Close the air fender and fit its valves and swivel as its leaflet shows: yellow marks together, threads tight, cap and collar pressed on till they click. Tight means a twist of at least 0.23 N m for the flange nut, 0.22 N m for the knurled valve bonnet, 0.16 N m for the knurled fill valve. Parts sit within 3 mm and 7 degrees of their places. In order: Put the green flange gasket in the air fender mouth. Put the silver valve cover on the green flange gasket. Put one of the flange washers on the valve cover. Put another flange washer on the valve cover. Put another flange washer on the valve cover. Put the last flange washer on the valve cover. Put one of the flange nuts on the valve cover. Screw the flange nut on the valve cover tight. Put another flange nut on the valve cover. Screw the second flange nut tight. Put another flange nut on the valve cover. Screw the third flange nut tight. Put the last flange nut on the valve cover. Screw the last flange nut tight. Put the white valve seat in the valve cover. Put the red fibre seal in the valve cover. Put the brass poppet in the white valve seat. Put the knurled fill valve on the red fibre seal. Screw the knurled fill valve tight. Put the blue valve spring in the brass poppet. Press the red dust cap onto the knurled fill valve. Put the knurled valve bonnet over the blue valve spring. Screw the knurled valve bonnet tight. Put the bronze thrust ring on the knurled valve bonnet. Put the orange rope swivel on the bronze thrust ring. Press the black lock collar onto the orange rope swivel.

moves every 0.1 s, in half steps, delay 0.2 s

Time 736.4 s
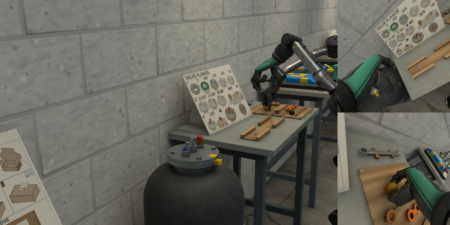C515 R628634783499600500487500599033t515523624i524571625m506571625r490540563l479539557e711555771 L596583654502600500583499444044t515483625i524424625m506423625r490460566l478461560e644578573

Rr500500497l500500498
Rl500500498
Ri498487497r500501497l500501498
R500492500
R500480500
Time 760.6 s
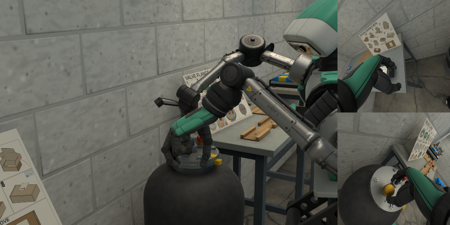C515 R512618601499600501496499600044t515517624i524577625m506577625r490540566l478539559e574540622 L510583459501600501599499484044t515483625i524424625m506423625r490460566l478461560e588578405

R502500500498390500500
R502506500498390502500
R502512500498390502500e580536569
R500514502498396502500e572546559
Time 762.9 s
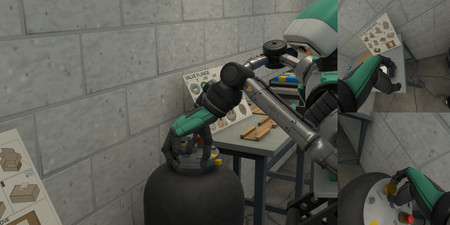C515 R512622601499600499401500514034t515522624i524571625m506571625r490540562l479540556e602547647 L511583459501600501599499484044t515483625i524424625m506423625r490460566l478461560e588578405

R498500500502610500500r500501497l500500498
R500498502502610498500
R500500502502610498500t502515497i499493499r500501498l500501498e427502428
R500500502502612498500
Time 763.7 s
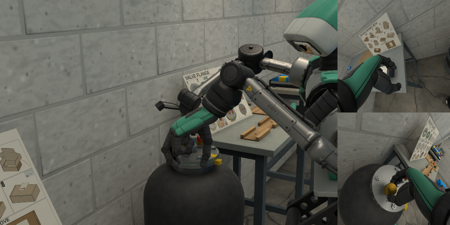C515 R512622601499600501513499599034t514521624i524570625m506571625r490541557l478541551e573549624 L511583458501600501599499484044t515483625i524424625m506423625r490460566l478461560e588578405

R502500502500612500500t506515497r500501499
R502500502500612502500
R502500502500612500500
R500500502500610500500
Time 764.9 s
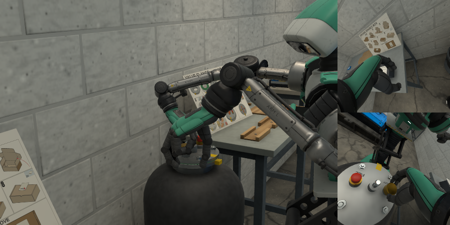C515 R512622601501600501562500422034t515522624i524571625m506571625r490543556l478542551e572559625 L510583459501600501599499484044t515483625i524424625m506423625r490460566l478461560e588578405

R501500504500612502500
R502500502500610502500
R502500502500610502500
R502500502498584502500
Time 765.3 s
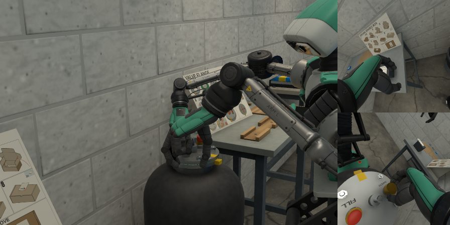C515 R511622601501600501488501401034t515523624i524572626m506572625r490543556l478542551e589555641 L510583459501600501599499484044t515483625i524424625m506423625r490460566l478461560e588578405

R502500502497542504500
hold
hold
R500500500500498500500t502513497
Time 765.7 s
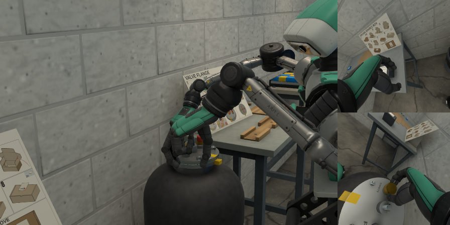C515 R512622601501600499437500423034t516523624i524572626m506572625r490543556l478542551e600550646 L511583459501600501599499484044t515483625i524424625m506423625r490460566l478461560e588578405

R500498500500494500500t501506499i499496499m500496499
R500498498500486500500t499500500i500501500m500501500
R502496498500468500500t500499500
R502494500500448500500t500499500i500502500m500502500
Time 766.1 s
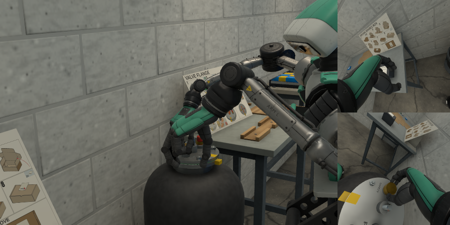C515 R512622601500600499438500422034t517522624i524572626m506572625r490543556l478542551e600550646 L510583459501600501599499484044t515483625i524424625m506423625r490460566l478461560e588578405

R500490500500422500500t500498500i500502500m500502500
R500490500500402500500t500497500i500503500m500503500
R498490500500390500500t500496500m500503500
R498490500500388500500t499497500m500502500r500497503l500499501
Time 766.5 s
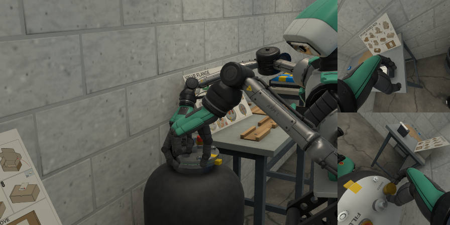C515 R512621601500600500469500405039t517521625i524574626m506574625r490543556l478542551e594554644 L511583459501600501599499484044t515483625i524424625m506423625r490460566l478461560e588578405

R498492498500388498500t499499500r500498506l501498505
R500496498500388498500r500499505l500498504
R500500498500386498500r500500503l501499506
R500500500502386500500r500500502
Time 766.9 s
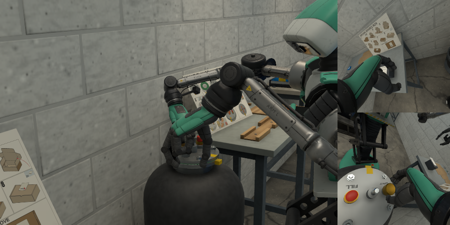C515 R512619601500600500545500411045t516517625i524577626m506577625r490540558l478541552e577558631 L510583459501600501599499484044t515483625i524424625m506423625r490460566l478461560e588578405

R500500500502388500500r500500502l501499504e463486431
R502498500504388501500r500500502l500500502
R500496500504388501500r500500502
R500498502504388501500r500500502l500500501
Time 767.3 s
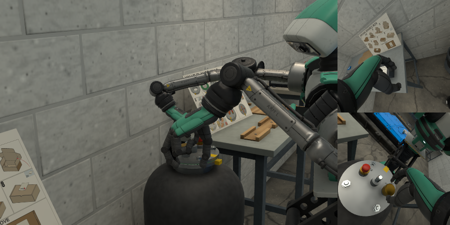C515 R512619601500600499596499471044t516517625i524577626m506577625r490541562l479539558e566559615 L510583459501600501599499484044t515483625i524424625m506423625r490460566l478461560e588578405

R500498502502388500500r500500502
R498498502502386500500e516450513
R500498502502388500500e523440519
R500498500502388500500
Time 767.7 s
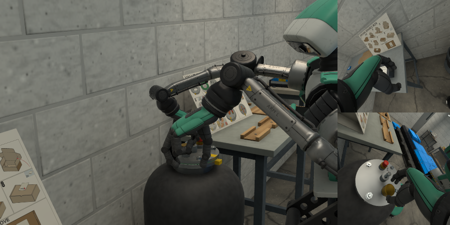C515 R512619601500600500587500548044t516517625i524577626m506577625r490541565l479539560e566553613 L510583459501600501599499484044t515483625i524424625m506423625r490460566l478461560e588578405

R502500500500388500500
R500498500500388500500
R502498502500390500500
R502498500500390500500
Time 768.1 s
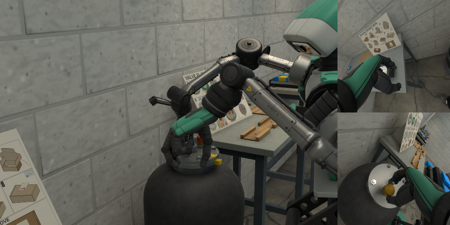C515 R511619601499600501525499597044t516517625i524577626m506577625r490541566l479539560e572542619 L510583459501600501599499484044t515483625i524424625m506423625r490460566l478461560e588578405

R502500500498390500500
R500500500498388500500
R502506500498388502500
R500510500498390502500e581546573
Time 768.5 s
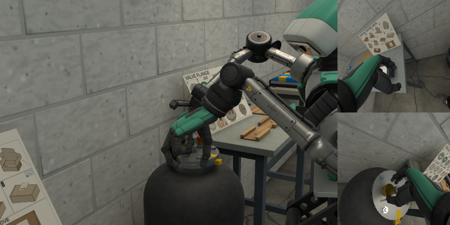C515 R512619601499600501448499585044t516517625i524577626m506577625r490541566l479539560e584537631 L510583459501600501599499484044t515483625i524424625m506423625r490460566l478461560e588578405

R500514502498396502500
R499514504500404500500
R499508504500430502500
R498502502498468502500
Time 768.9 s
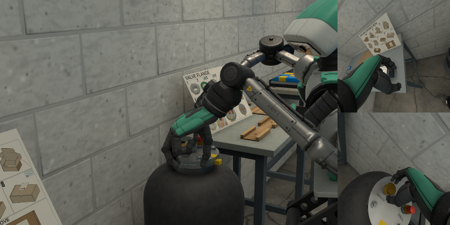C515 R512621601500600500403500523044t516517625i524577626m506577625r490541566l479539560e600544645 L511583459501600501599499484044t515483625i524424625m506423625r490460566l478461560e588578405

hold
R500500502498500500500
hold
hold
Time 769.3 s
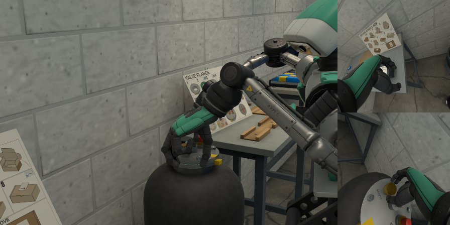C515 R512622601499600500400499492044t516517625i524577626m506577625r490541566l479539560e604546647 L510583459501600501599499484044t515483625i524424625m506423625r490460566l478461560e588578405

R500500500t499501500i500499500m500499500
Rt499505500i500494500m500495500
hold
Rt500505500i500494500m500495500
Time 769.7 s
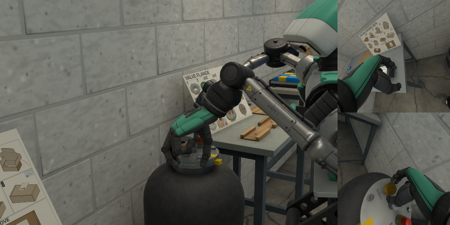C515 R512622601499600500400499492043t515518625i524576626m506576625r490541566l479539560e604546647 L510583459501600501599499484044t515483625i524424625m506423625r490460566l478461560e588578405

Rt501500500i500499500m500495500
Rt500503499i499497499m500498499
Rt501509498i499494498m500497498r500500499l500500498
Rt501514497i499492498m500495498r500500497l501500497
Rt501511498i499494499m500496499
R500500500500528500500r500500497l501501497e492514500
R500500500500570500500m500496499r500500497
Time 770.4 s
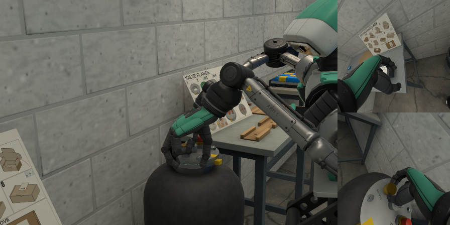C515 R512622601499600500400499492035t515522624i524572625m506572625r490541564l479539558e604546647 L510583459501600501599499484044t515483625i524424625m506423625r490460566l478461560e588578405

R500500500500600500500i499493499l500500498
R498500500502608500500t501512498m500495499r500500497l500500498
R498498500502610500500t501513497i499492498m500494498l500500498
R500498500502610500500t502515497r499501497l500501498
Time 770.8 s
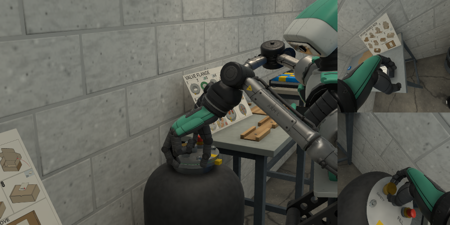C515 R512622601499600499405499532035t515522624i524572625m506572625r491540561l479540555e599547645 L511583459501600501599499484044t515483625i524424625m506423625r490460566l478461560e588578405

R500500502502610498500l500501498e421500433
R500500502500610498500i499493499e427500428
R500498502502610498500r500501498l500501498
R500498502502610498500e445518436
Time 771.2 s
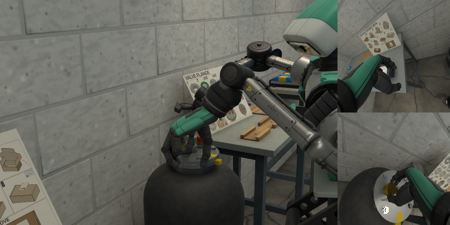C515 R512622601498600500456499590035t514521624i524571625m507571625r490541558l479541553e583547634 L510583459501600501599499484044t515483625i524424625m506423625r490460566l478461560e588578405

R500500502500610498500e450512433
R500500502500610498500e458506435
R502500502500612498500e465508440
R504502501500612500500t507514497m497493497r500501500
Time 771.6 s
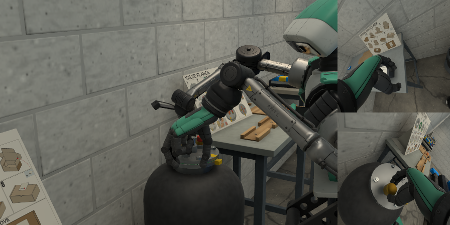C515 R511622601499600501531499595034t512521624i524570625m508571625r490542556l478542551e571550621 L510583459501600501599499484044t515483625i524424625m506423625r490460566l478461560e588578405

R502500502500612502500
R502502502500612502500
R502502502498610500500t502515497m500495499
R502502502498610500500
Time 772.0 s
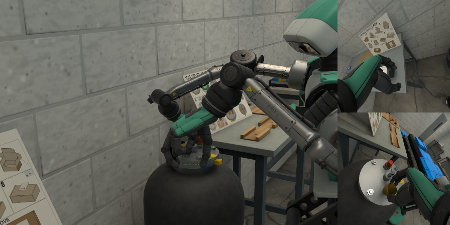C515 R512622601500600502589499545034t515521624i524570625m506571625r490542556l478542551e565554611 L510583459501600501599499484044t515483625i524424625m506423625r490460566l478461560e588578405

R502502502500610500500e514512531
R502502502500610502500
R500500502500610502500
R500502502498612502500
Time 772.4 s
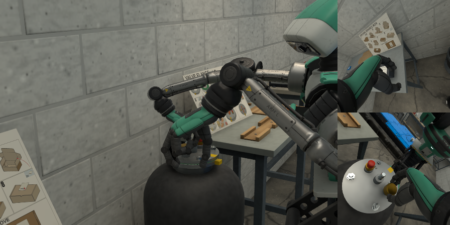C515 R512622601502600502595499469034t515521624i524570625m506571625r490543556l478542551e566560614 L510583459501600501599499484044t515483625i524424625m506423625r490460566l478461560e588578405

R500502502498612502500
R500502502498612502500
R500502502500610502500
R499502504500610502500
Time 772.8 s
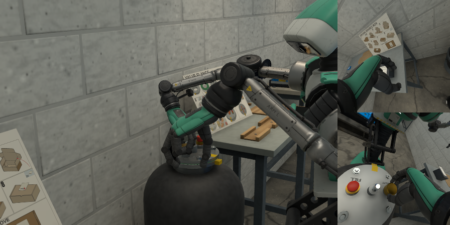C515 R512622601502600501545500411034t514522624i524571625m506571625r490543556l478542551e576558629 L511583459501600501599499484044t515483625i524424625m506423625r490460566l478461560e588578405

R499502504500612502500
R499502504500612502500
R500502502499584504500
R500502502497540504500
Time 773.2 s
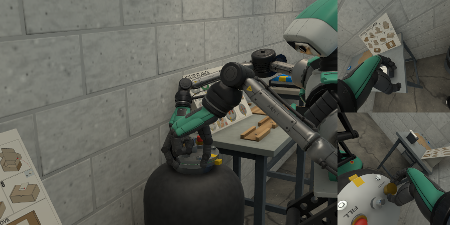C515 R512622601502600501469501405034t515523624i524571626m506572625r490543556l478542551e593554643 L511583459501600501599499484044t515483625i524424625m506423625r490460566l478461560e588578405

hold
R500502502500502502500
Rt501513497m500493498
hold
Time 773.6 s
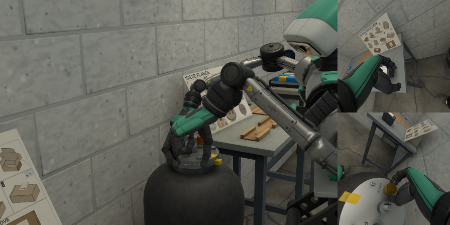C515 R512622601501600499437500423034t515523624i524572626m506572625r490543556l478542551e600550646 L511583459501600501599499484044t515483625i524424625m506423625r490460566l478461560e588578405

R500502502500500500500
R500500502500496500500t500506499i500496499m500497499
R500500502500490500500t501500500i500501500m499500500
R500498500500476502500t500499500m500501500
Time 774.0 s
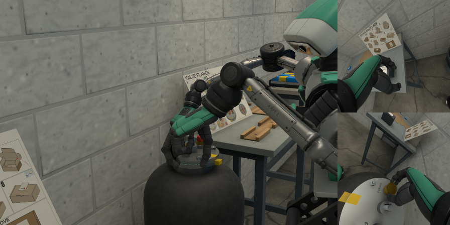C515 R512622601501600499436500423034t515523624i524572626m506572625r490543556l478542551e601550647 L511583459501600501599499484044t515483625i524424625m506423625r490460566l478461560e588578405

R500496500500458500500t500498500i500501500m500502500
R498492500500432500500t499498500i500502500m501502500
R498490500500408500500t499497500i500503500m500503500
R498490500500394500500i500503500
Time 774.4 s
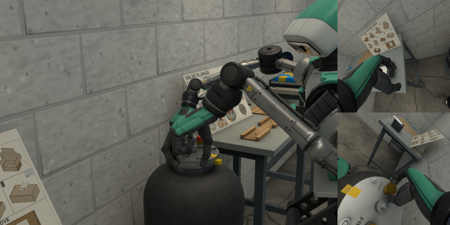C515 R512622601501600499455500411038t516521624i524574626m506574625r490543556l478542551e598552646 L511583459501600501599499484044t515483625i524424625m506423625r490460566l478461560e588578405

R500488498500388500500t500498500m500501500r500498503l500499501
R500490498500386500500r500498506l500498505
R500496498500388498500r500499505l500499504
R500498498502388498500r500500503l501499506e429504408
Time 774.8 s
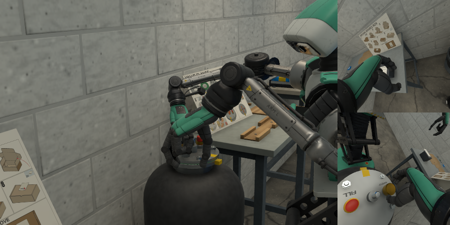C515 R512619601500600500529500404043t515518624i524577626m506576625r490541557l478541551e583558637 L510583459501600501599499484044t515483625i524424625m506423625r490460566l478461560e588578405

R500500500502388498500r500500502
R498498500502388500500i500499500r500500502l501499504
R500500500502388500500r500500502l500500502
R500498500502388500500r500500502
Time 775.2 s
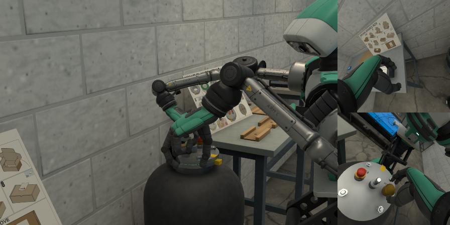C515 R512619601501600499589499454044t515518624i524577626m506576625r490541562l479539558e569559620 L510583459501600501599499484044t515483625i524424625m506423625r490460566l478461560e588578405

R500498502504386501500r500500502e495466483
R500498502504386501500
R500496502502388500500r500499501
R500498502502388500500
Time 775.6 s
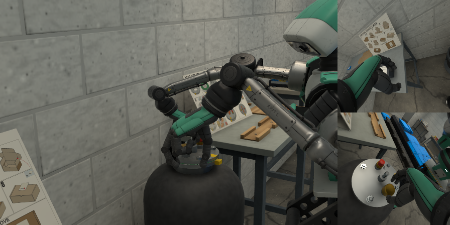C515 R512619601500600500595500532043t515518624i524576626m506576625r490541565l478539559e565556612 L510583459501600501599499484044t515483625i524424625m506423625r490460566l478461560e588578405

R500498502500388500500
R500498500500388500500
R502498500500388500500e542456545
R502500500500390502500
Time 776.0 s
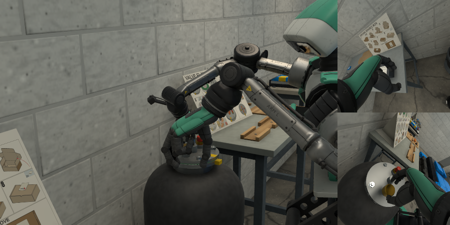C515 R511619601500600501542500591043t515518624i524576626m506575625r490540566l479539559e569547617 L510583459501600501599499484044t515483625i524424625m506423625r490460566l478461560e588578405

R502498500500390502500
R502500500500388500500
R500500500500388500500
R500504500500390500500
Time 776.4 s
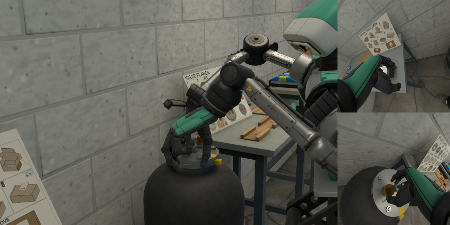C515 R512619601499600501464499593043t515518624i524576626m506576625r490540566l479539559e579540628 L510583459501600501599499484044t515483625i524424625m506423625r490460566l478461560e588578405

R502508500498390500500e580524567
R502512502498394500500e576536560
R500512502498400502500
R498512502498416502500
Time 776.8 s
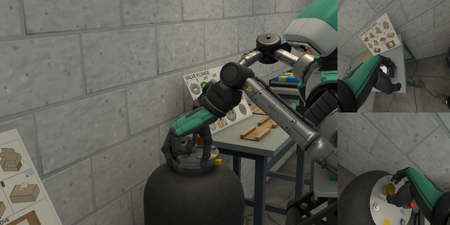C515 R512620601500600500408500540043t515518624i524576626m506576625r490540566l479539559e594541641 L511583459501600501599499484044t515483625i524424625m506423625r490460566l478461560e588578405

R498506502498452502500
hold
R500500502
hold
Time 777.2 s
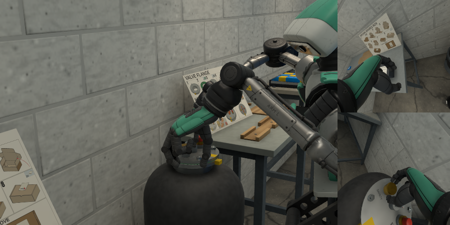C515 R512622601499600500400499492043t515518624i524576626m506576625r490540566l479539559e603545647 L510583459501600501599499484044t515483625i524424625m506423625r490460566l478461560e588578405

Rt500504500i500495500m500496500
Rt500505500i500494500m500495500
Ri500494500m500495500
Rt500501500i499499500m500498500
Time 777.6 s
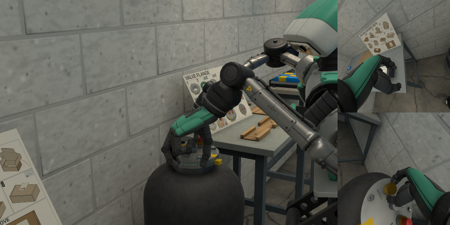C515 R512622601499600499400499492040t515519624i524574626m506574625r490540566l479539559e604546647 L510583459501600501599499484044t515483625i524424625m506423625r490460566l478461560e588578405

Rt500504499i499496499m500498499
Rt500510498i499494498m500496498r500501498l500500498
Rt501515497i499491498m500494498r500500497l501500497
Rt501514497
R500498500500512500500m500494498r500500497l501501497
R500500500500550498500r500500497e482512496
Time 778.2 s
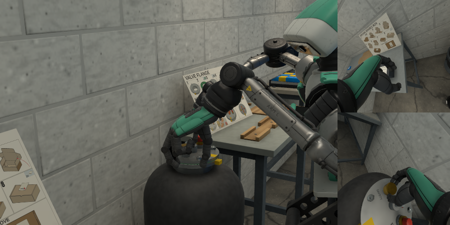C515 R512622601499600499400499493035t515522624i524572625m506572625r490540563l479539557e604546647 L510583459501600501599499484044t515483625i524424625m506423625r490460566l478461560e588578405

R500500500500586498500l500500498
R500500500500604500500i499491498r500500497l500500498
R498498500502608500500
R498498500502608500500m500494499r500501497l500501498
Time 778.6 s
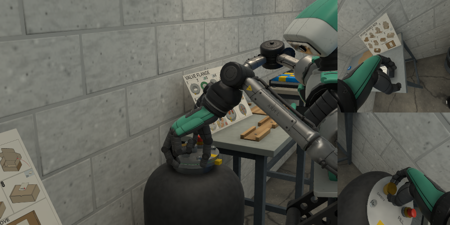C515 R512622601500600499406500533034t515522624i524572625m506571625r491540560l479540555e600547646 L511583459501600501599499484044t515483625i524424625m506423625r490460566l478461560e588578405

R500498502502608500500e419500435
R500498502502608498500
R500498502502608498500i499493499r499501499l500501499e432500429
R500500502502608498500
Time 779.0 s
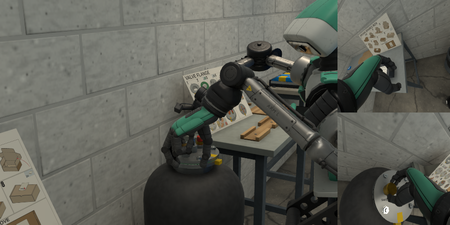C515 R512622601498600500455499589035t514521624i524571625m506571625r491541557l479541552e585547636 L510583459501600501599499484044t515483625i524424625m506423625r490460566l478461560e588578405

R500498502502608498500e447520437
R500500502500608498500t504515498r500501499l500500499e456510436
R502500500500610500500
R506502501500610500500t507514497r500502499
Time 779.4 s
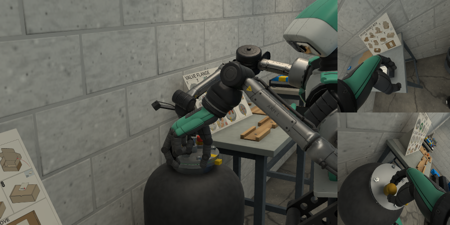C515 R511622601499600501529499596034t512521624i524570625m508571625r490542557l478542552e572550623 L510583458501600501599499484044t515483625i524424625m506423625r490460566l478461560e588578405

R506504501498610500500t505513497m498491496e478538469
R504504501498610500500
R502504500498608500500t500514497i499495499m499494498
R500504500498608500500
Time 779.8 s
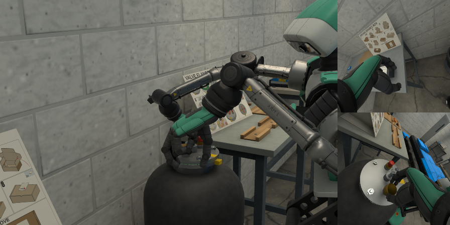C515 R512622601500600502588499548034t517521624i524569625m506571625r490543556l478542551e566554613 L511583459501600501599499484044t515483625i524424625m506423625r490460566l478461560e588578405

R500504500500608500500
R502504500500608500500
R500504500498608502500
R500504500498608502500
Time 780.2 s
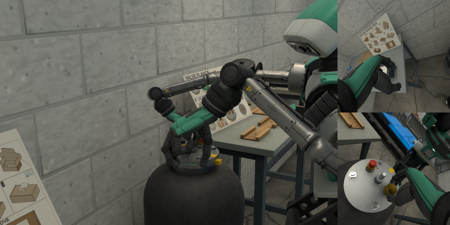C515 R512622601501600502596499474034t517522624i524570625m506571625r490543556l478542551e565561613 L511583459501600501599499484044t515483625i524424625m506423625r490460566l478461560e588578405

R500504500498610502500
R498504500498610500500
R498502500498596502500
R498502500498558502500
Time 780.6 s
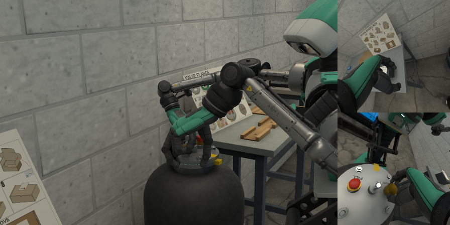C515 R512622601502600501551500414034t515522624i524570625m506572625r490543556l478542551e574562627 L511583459501600501599499484044t515483625i524424625m506423625r490460566l478461560e588578405

hold
hold
R496502499500496502500t504512498
R496502499500488502500t502505499i499498499m500497499
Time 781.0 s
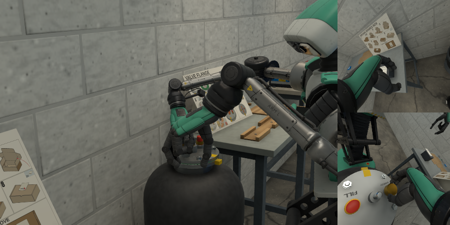C515 R512622601502600500519500402033t513522624i525569625m506572625r490543556l478542551e583561636 L511583459501600501599499484044t515483625i524424625m506423625r490460566l478461560e588578405

R496500499498470502500t499500500i500501500m500501500
R496498499498450502500t499499500
R496494499500426502500t499498500i500501500m500502500
R496492499500406502500t499498500i500502500m500503500
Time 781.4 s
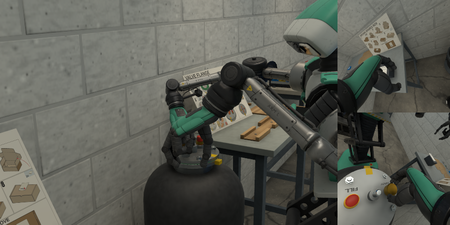C515 R512622601502600500533499406036t514521624i525571625m506573625r490543556l478542551e581561635 L511583459501600501599499484044t515483625i524424625m506423625r490460566l478461560e588578405

R498490498500396500500t500497500i500503500m500504500
R500490498500394500500i500505500m500502500r500499502l500499501
R500498500500396500500t501498500r500498504l500499504
R500508500500396500500i499502500r500496505l500499503e478484455
